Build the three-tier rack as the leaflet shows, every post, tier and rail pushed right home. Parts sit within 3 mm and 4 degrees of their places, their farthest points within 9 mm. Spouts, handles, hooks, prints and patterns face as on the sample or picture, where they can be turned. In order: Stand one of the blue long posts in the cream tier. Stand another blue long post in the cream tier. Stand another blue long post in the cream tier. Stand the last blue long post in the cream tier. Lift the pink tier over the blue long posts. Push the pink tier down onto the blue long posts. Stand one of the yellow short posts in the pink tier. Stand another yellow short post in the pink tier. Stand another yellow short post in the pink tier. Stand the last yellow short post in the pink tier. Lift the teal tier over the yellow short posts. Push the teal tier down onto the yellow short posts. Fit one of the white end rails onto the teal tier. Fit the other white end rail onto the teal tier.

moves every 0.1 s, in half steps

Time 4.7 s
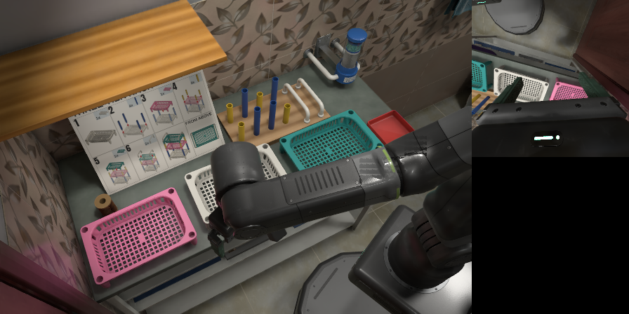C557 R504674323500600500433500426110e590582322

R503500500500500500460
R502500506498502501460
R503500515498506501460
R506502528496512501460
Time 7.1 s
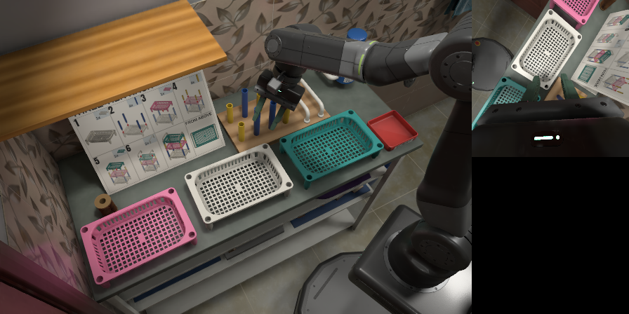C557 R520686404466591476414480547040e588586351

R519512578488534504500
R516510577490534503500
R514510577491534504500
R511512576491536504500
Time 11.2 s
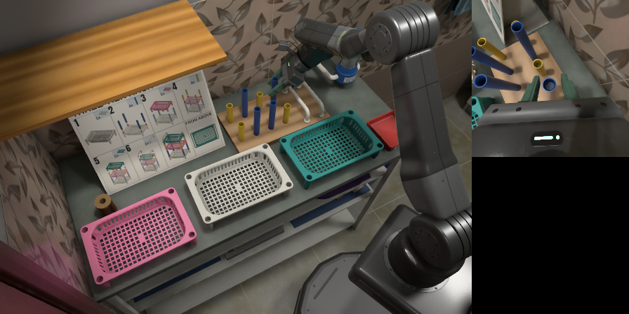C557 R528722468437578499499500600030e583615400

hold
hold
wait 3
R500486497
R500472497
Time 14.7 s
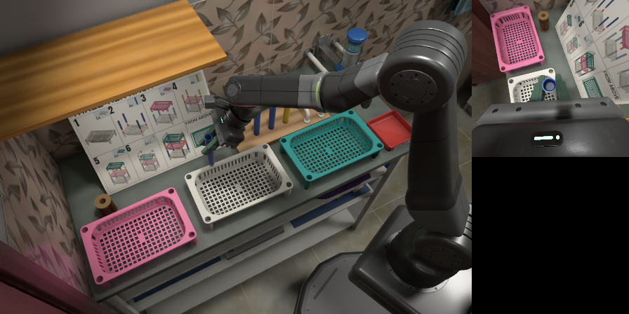C557 R479698391437577487475496597019e571592352

R499498498
R490498497500498500500
R478500494499496498500
R457504489499494498500
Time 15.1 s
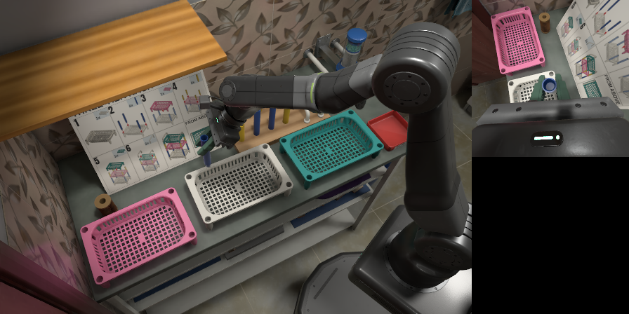C557 R475698390438577485474497596019e569593353

R442508485497490500500
R437516484496490498500
R442522485496492498500
R465524489497494500500
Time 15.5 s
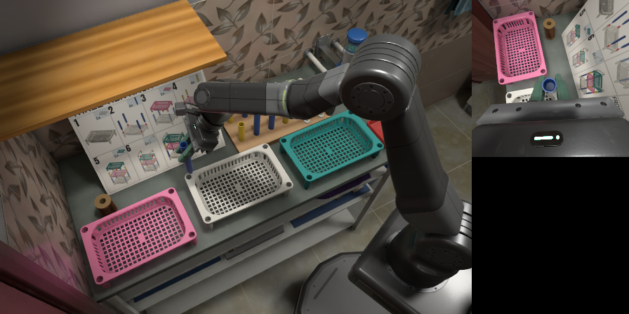C557 R462702387441578479467500594019e559599355

R486522495
R499518498
R502520499
R502522499
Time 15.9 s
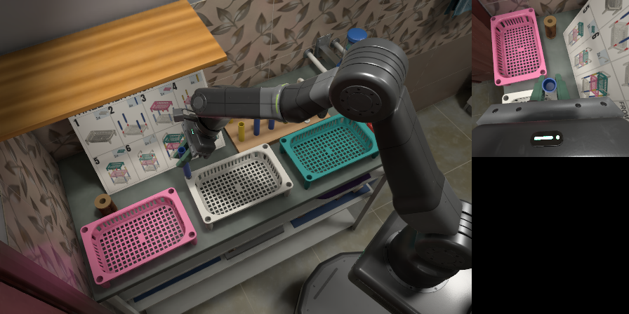C557 R461707387441578479466500594019e556602356

R502524499
R502522499
R502526499500500497500
hold
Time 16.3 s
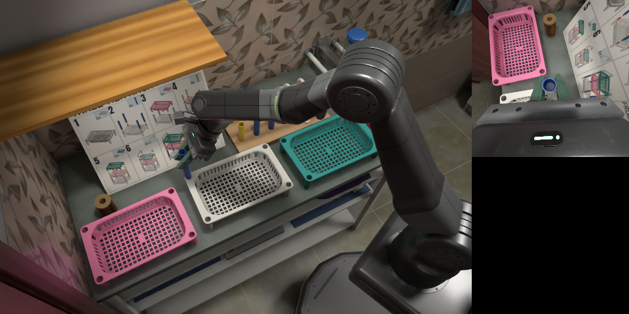C557 R461709387441578479466500594019e554603357

hold
hold
R502524499
R500528497
R500530497
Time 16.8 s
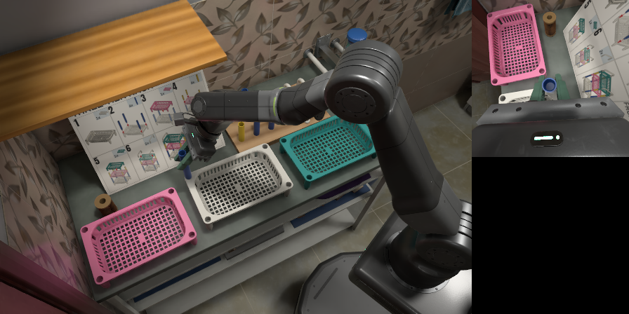C557 R461710387441578479467500594019e554604357

R500528497
R500524497
R500524497
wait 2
R502512499499500498517
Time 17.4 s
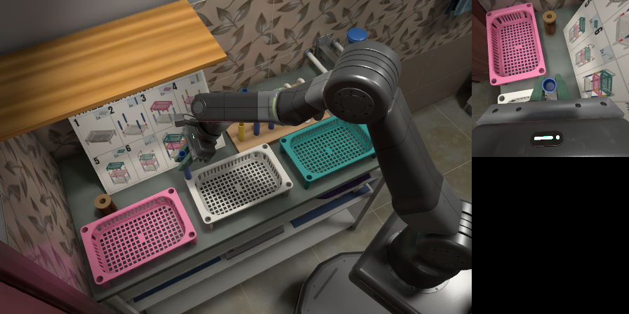C557 R461711387441578479467500594019e553605357

R503502500500500500522
R502500499
hold
hold
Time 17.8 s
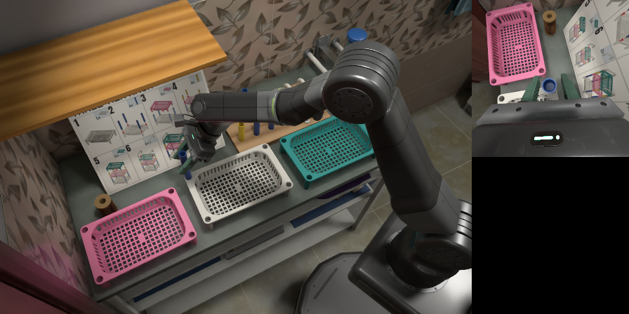C557 R461712387441578479466500594041e554604357

hold
R504496499
R504496499
R506488501
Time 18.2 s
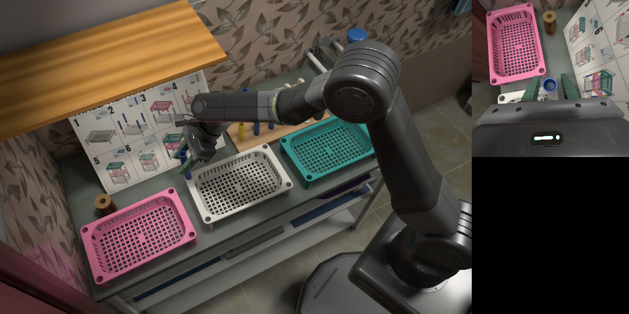C557 R461711387441578479466500594041e554604357

R510476503
R518462504
R527456507500502500500
R548462515501508502500
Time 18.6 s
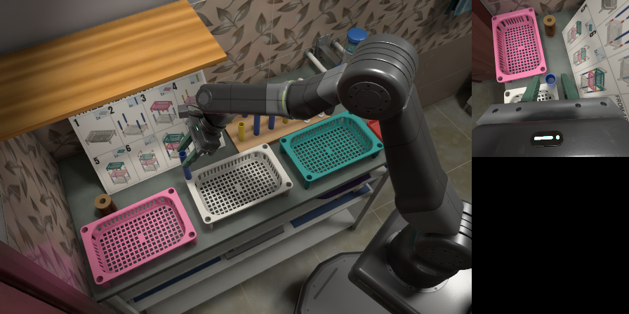C557 R466703388440578480468500595041e559600356

R569478524502512503500
R588492533505516504500
R595498539504518502500
R595496549503516500500
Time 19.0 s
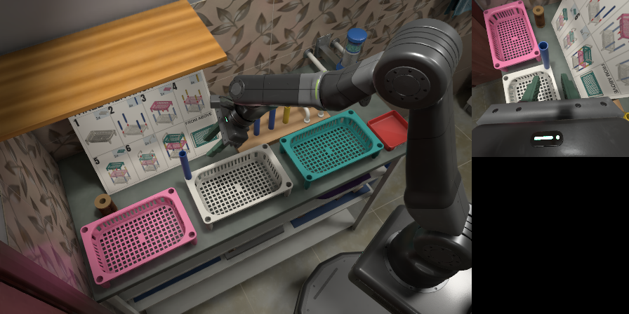C557 R484701396437577489479497598041e571593355

R590492559502514499500
R584490568500512500500
R578488574499510498500
R576490578499510498500
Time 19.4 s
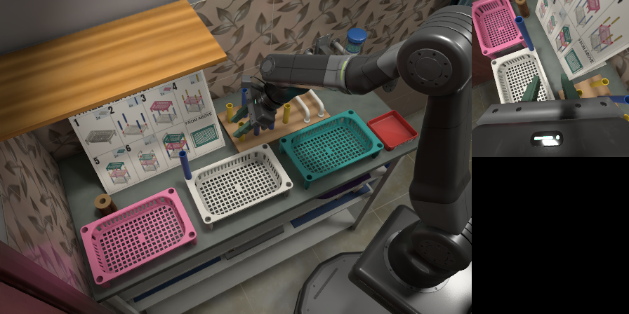C557 R502699411436577495488497599041e580590359

R575492576499512498500
R574498578496514498500
R572502582497516500500
R572510579499516498500
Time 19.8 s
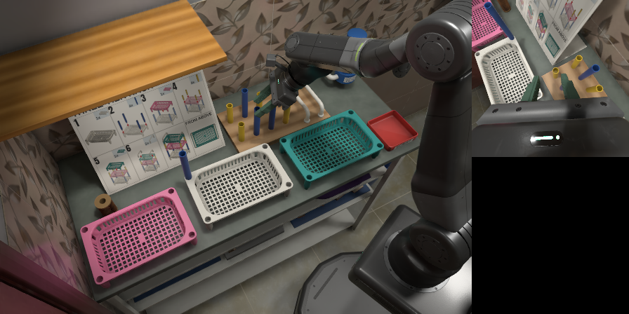C557 R518699429436577500499499600041e586591365

R571516574499516498500
R562522561499514498500
R548528549500512500500
R526528528
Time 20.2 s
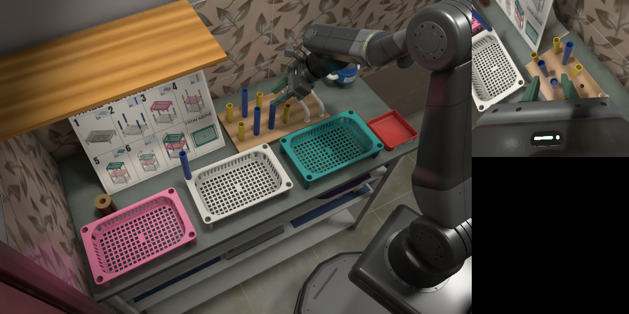C557 R529705442437577505508500600041e589594374

R508524511
R501514502
R499504498500502500500
R500498497
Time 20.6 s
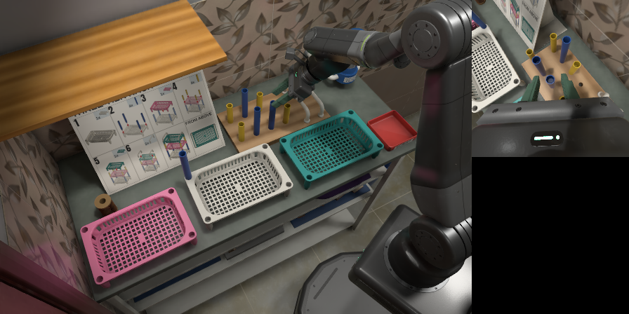C557 R530708443437578506509500600041e588595376

hold
hold
hold
R497508500
R494518499
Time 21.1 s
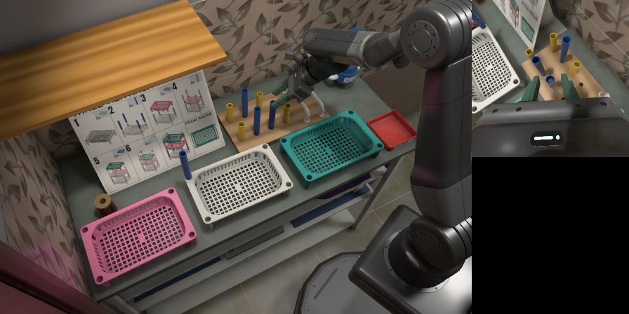C557 R529709443437578506509500600041e588596377

R490532497
R488540497
R486546498
R484546499
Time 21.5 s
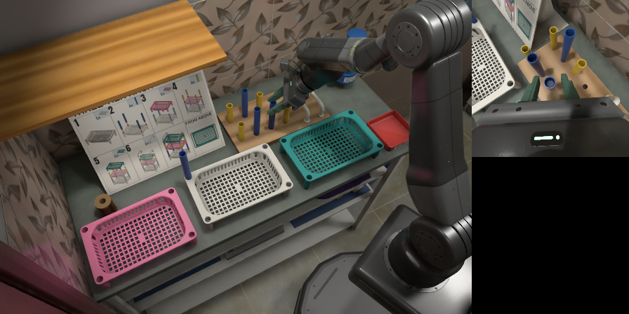C557 R526718443437578506509500600041e585600382

R489536498
R493522497
hold
R500502497
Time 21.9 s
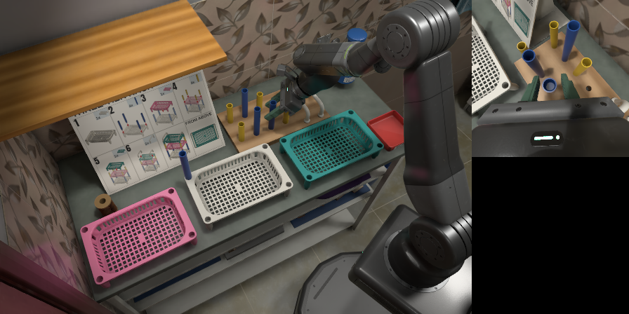C557 R525722443437578506509500600041e582603385

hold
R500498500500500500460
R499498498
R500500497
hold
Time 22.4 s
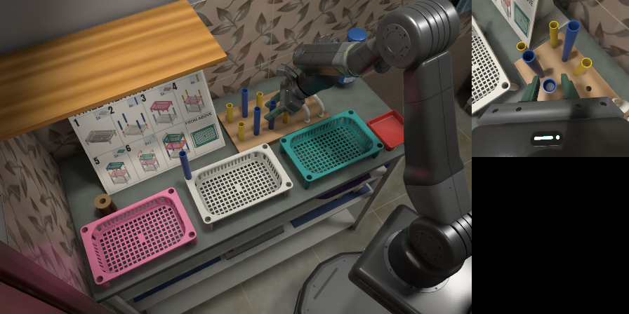C557 R525723443437578506509500600041e582603385

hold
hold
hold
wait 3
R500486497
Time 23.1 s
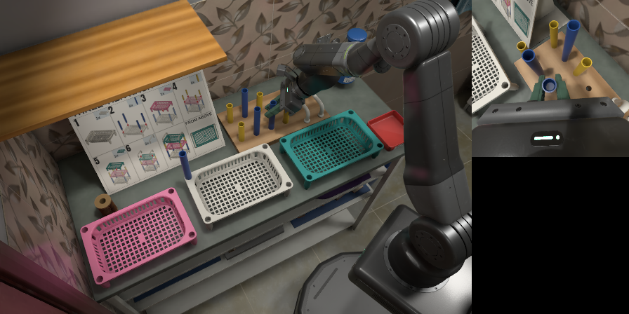C557 R525723443437578506509500600019e582603385

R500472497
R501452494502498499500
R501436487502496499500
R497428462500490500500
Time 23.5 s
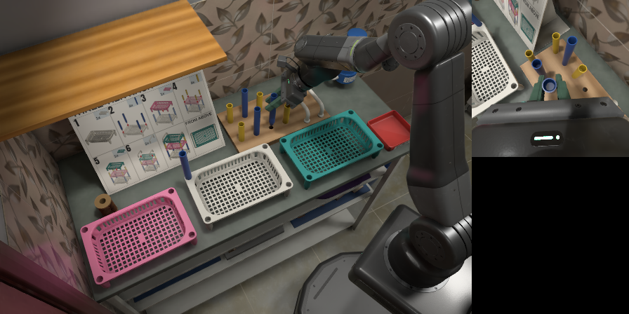C557 R525711441437578505507499600020e584598379

R493432433500484500500
R478444412500480500500
R464460403500478500500
R451474402500478500500
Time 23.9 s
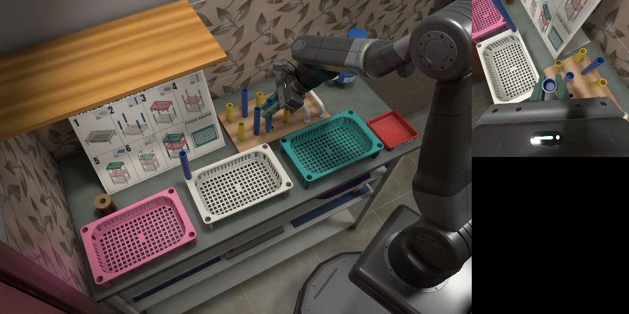C557 R519701422438578496492499600019e587591366

R445484404498478501500
R443490405497478500500
R445492404500478500500
R445494401500478500500
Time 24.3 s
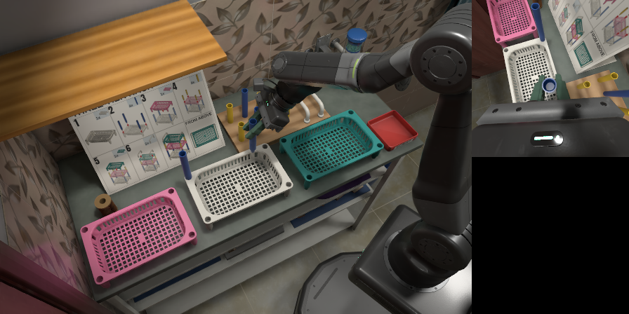C557 R507699402439578485476499597019e584588357

R447496403498478501500
R445496407498478501500
R443494411498480501500
R448496422500482500500
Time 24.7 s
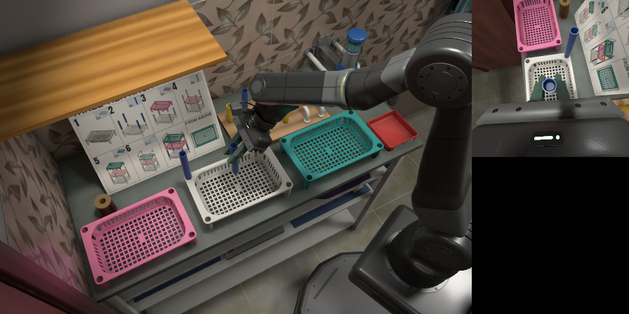C557 R494698382442578476461500592019e580588351

R459496433500486500500
R473496453498490501500
R483498470498492501500
R492500486
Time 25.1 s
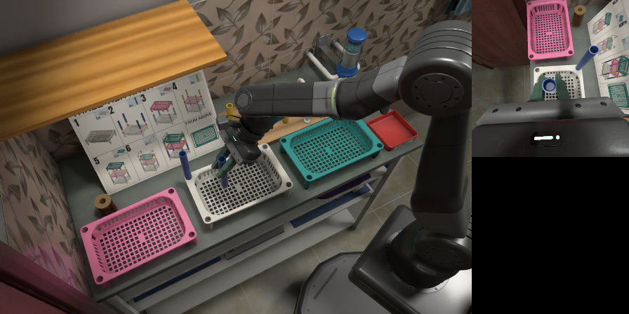C557 R488698373444578471454501589019e576589348

hold
hold
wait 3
R504498499
R506498501
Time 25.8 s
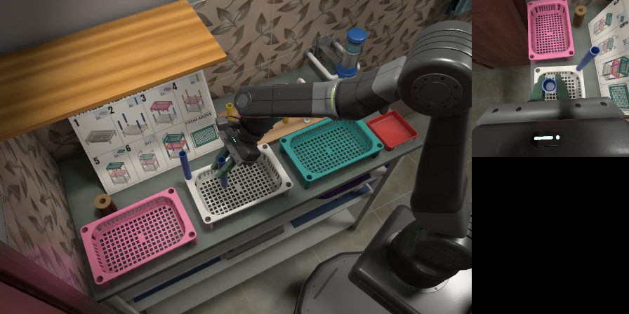C557 R489698373444578471454501589019e576589348

hold
hold
hold
R496498491501498502500
R490498480501496502500
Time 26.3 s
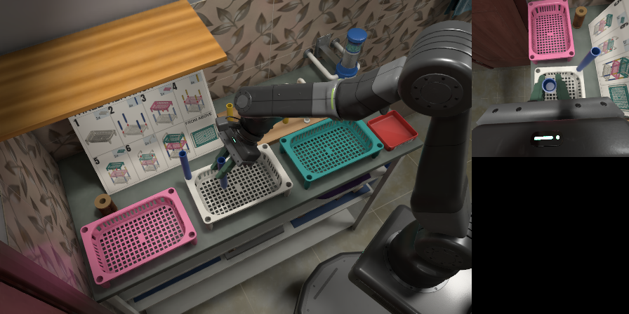C557 R488698372444578471454500589019e576589348

R483500463502492499500
R476502450500488500500
R468506439501486502500
R466510436501486502500
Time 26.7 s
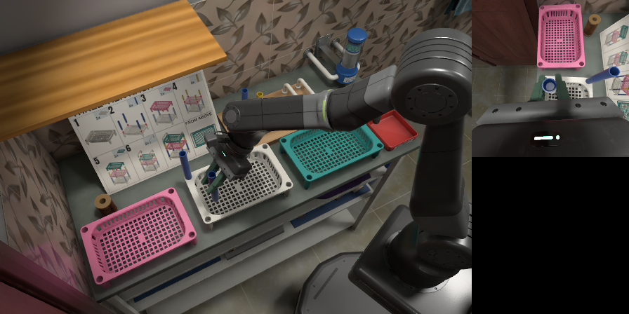C557 R482700361447578467446499584019e573590345

R471514440500488500500
R478518452498490501500
R487520472498494501500
R496518488
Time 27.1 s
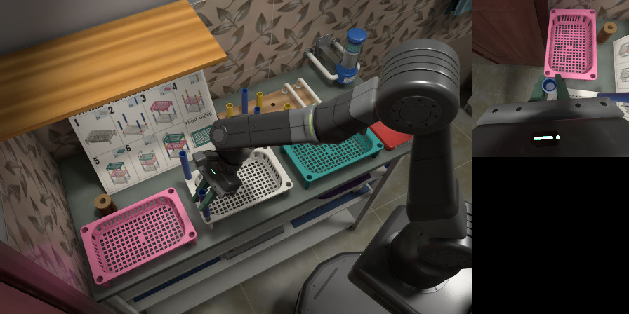C557 R477704352449578463441500581019e567592343

R503518498
R504520499
R503522500
R500524500500500497500
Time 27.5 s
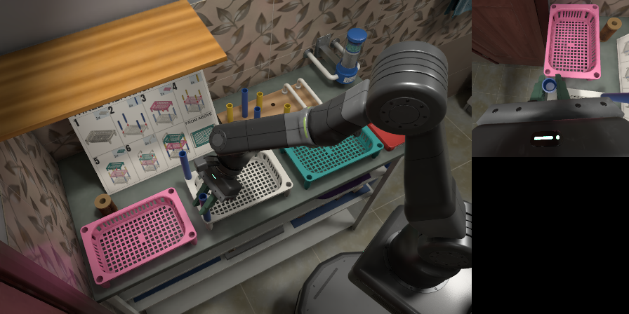C557 R477708352449578463441500581019e564594344

R500524500
R502530499
R502532499
R502530499
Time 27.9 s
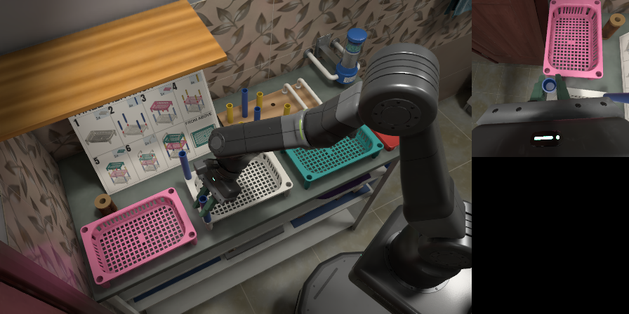C557 R477711352449578463441500581019e562595344

R502524499
hold
hold
R502514499502500499517
R502504499500500500522
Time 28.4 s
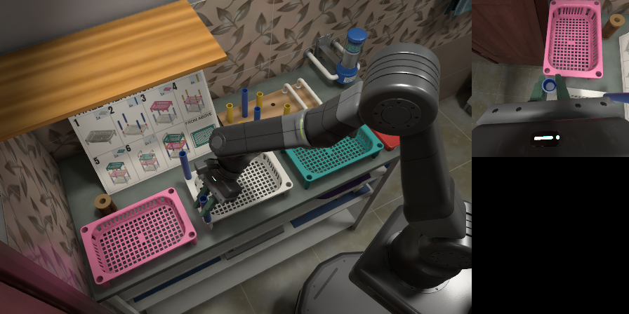C557 R477711352449578463441500581019e562595345

R503502500
hold
R502500499
R503494498
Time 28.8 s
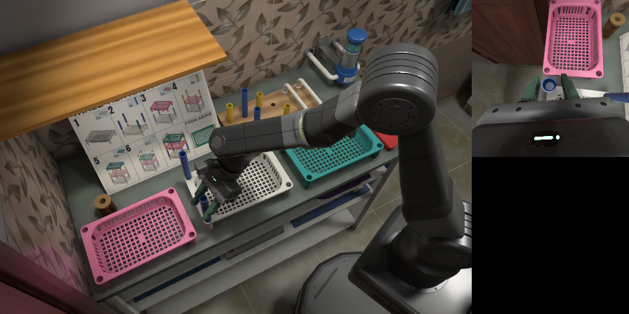C557 R477712352449578463441500581041e562595345

R506484501
R509472506
R517458510
R527450517500502500500
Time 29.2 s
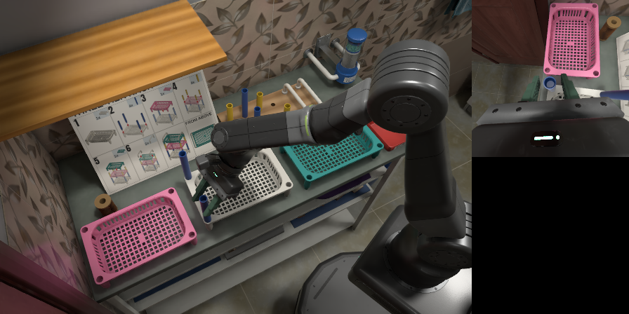C557 R479706353449578463441500581041e566593344

R547454535500508500500
R563464553499514498500
R572478569499518498500
R570488583499520498500
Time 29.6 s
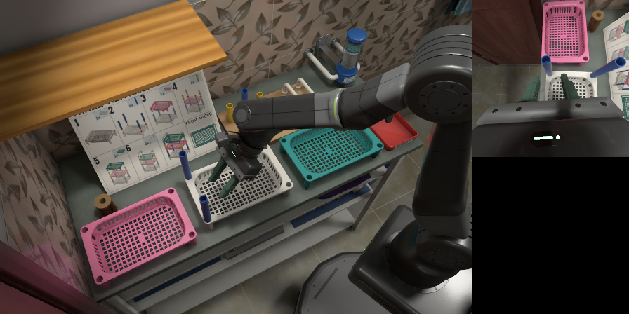C557 R491699364446578467449501586041e578588345

R560492593500522500500
R547496599500522500500
R539498605502522499500
R533502607502522499500
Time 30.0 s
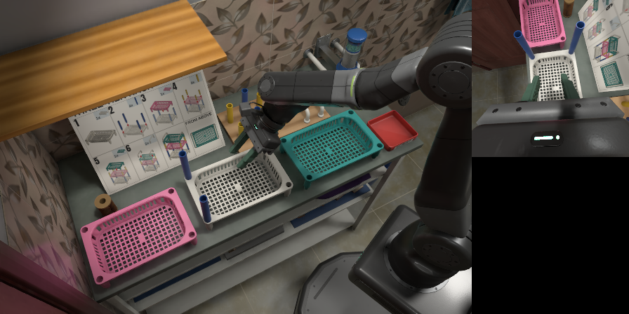C557 R502698385442578476463501593041e583587351

R533504607502522499500
R533506607502522499500
R533508607501522502500
R533508607501524502500
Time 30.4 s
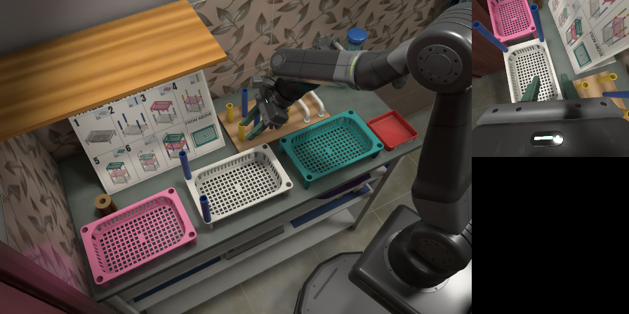C557 R509699409439578486479501598041e584589360

R535512606503524500500
R536514600503522500500
R531520586501518502500
R525524568500516500500
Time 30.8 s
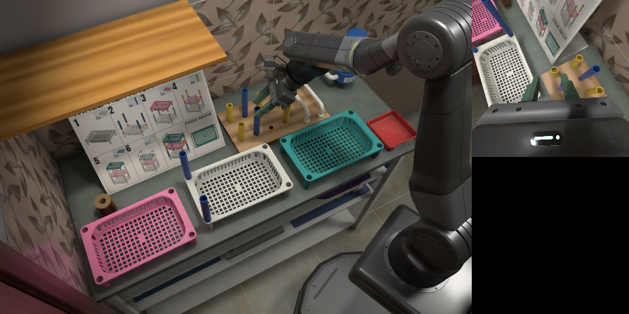C557 R516703431437577496495500600041e584594370

R513526542502510499500
R503524518
R498514504
hold
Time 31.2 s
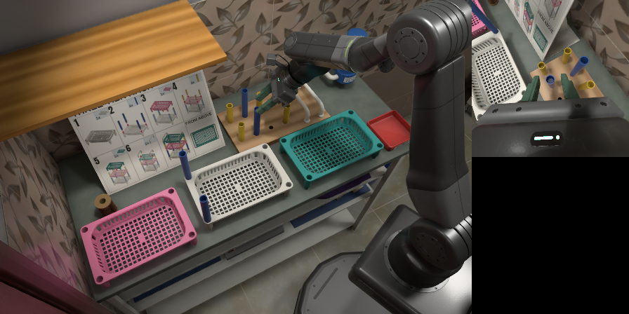C557 R517708437437578500499500600041e583597375

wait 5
R500498497
hold
hold
R498508497
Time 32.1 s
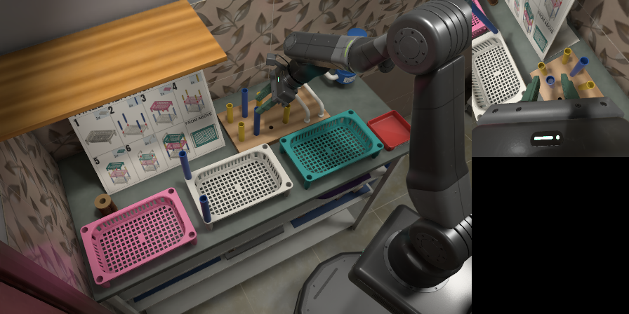C557 R517707437437578500499500600041e583596375

R495518496500502500500
R490532497
R489542498
R486548498
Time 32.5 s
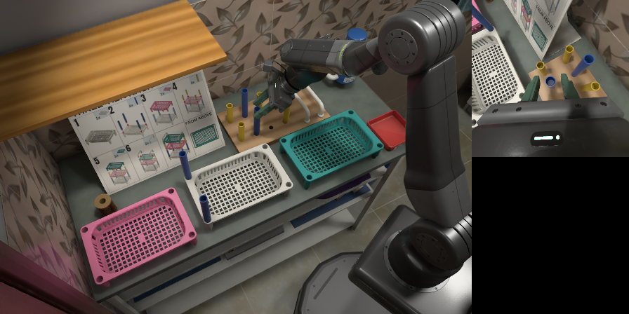C557 R515713436437578500500500600041e579599378

R488546497
R490534497
R493522497
hold
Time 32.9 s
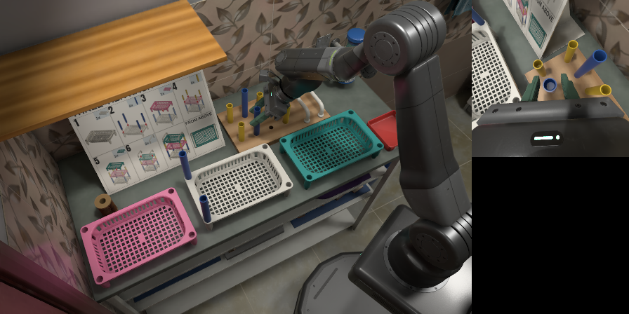C557 R513722436437578500500500600041e576603382

R500502497
hold
R502500499500500500460
hold
hold
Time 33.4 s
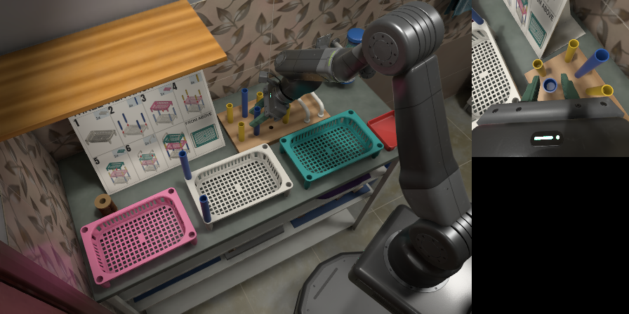C557 R512723436437578500500500600037e576604382

hold
hold
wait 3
R500488497
R500474497
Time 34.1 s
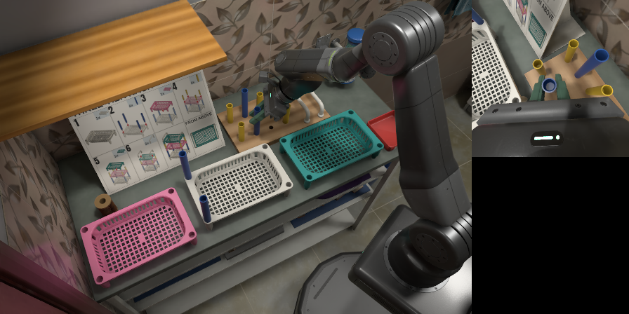C557 R512722436437578500500500600019e576603382

R499458496
R499448491
R497442472
R494442450500502500500
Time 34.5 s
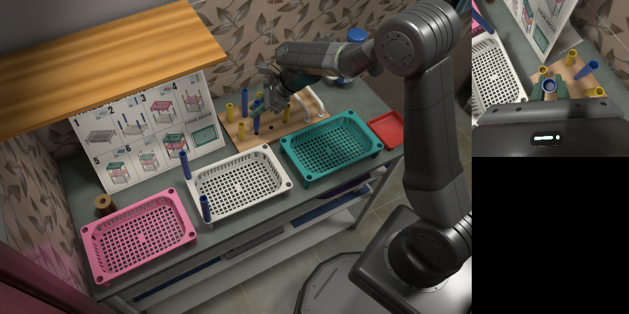C557 R512712434437578500500500600019e579598375

R489444431
R490448421500502500500
R488460425
R485472435500502500500
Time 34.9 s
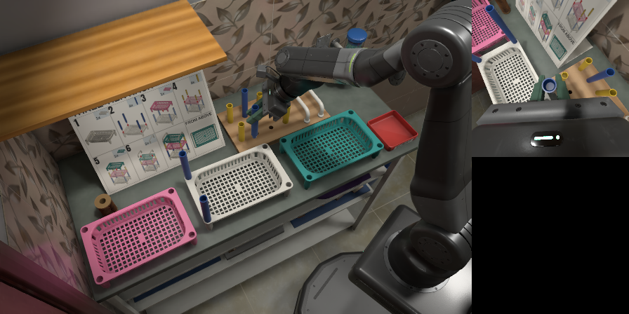C557 R510701418437578502502499600019e584590361

R488484452
R492490469
R497494485
hold
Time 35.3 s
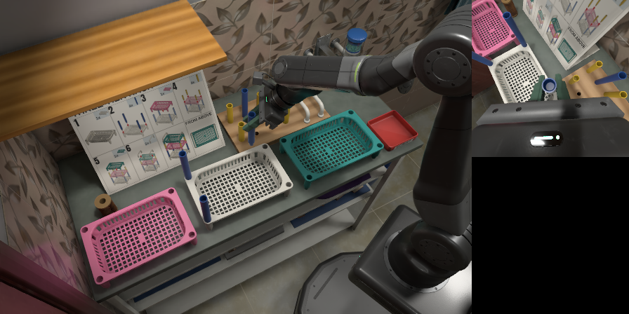C557 R507699411437578502502499600019e585588356

hold
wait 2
R510500500
R521502505
R531504509
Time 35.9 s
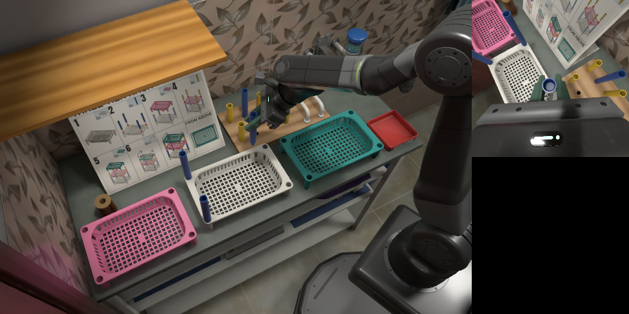C557 R509699412437578502502499600019e585588356

R539510513
R542516514
R537518510
R524518505
